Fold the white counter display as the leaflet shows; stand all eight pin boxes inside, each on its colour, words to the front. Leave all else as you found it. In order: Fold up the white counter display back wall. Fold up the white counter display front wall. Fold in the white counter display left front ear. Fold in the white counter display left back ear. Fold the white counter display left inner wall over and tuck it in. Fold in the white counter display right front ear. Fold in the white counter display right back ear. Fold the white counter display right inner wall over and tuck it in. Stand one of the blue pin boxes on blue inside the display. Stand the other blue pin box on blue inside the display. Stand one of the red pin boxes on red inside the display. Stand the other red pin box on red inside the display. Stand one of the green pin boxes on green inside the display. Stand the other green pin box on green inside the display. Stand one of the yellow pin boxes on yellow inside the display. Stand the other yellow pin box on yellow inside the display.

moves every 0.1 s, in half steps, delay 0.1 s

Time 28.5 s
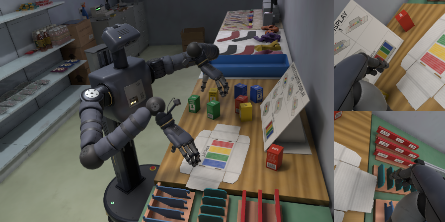C530 R498671468500600500577500436096t515488623i521606624m504606625r487607622l472604602e410660465 L538653561500600500423500564096t515512623i521394624m504394625r487393622l472396602e548633647

hold
R500498500 L500498500
R500492500e500492500 L500492500e500492500
R500482500e500482500 L500484500e500482500
R500474500e500474500 L499476502e500476500
R500470500e500470500 L499468502e500470500
R500462500e500464500 L500462500e500462500
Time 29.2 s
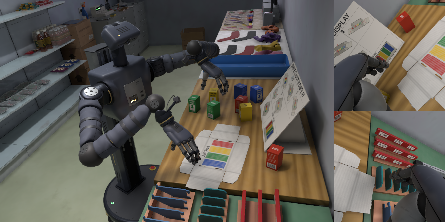C530 R498666468500600500577500436096t515488623i521606624m504606625r487607622l472604602e410655465 L538649561500600500423500564096t515512623i521394624m504394625r487393622l472396602e548628647

R499454502e502458501 L500456500e501456498
R499448502e503452499 L500448500e501454498
R500452500e501454498 L500452500e501456498
R500460500e500460500 L498458499e500460500
R500462500e500462500 L498462499e500460500
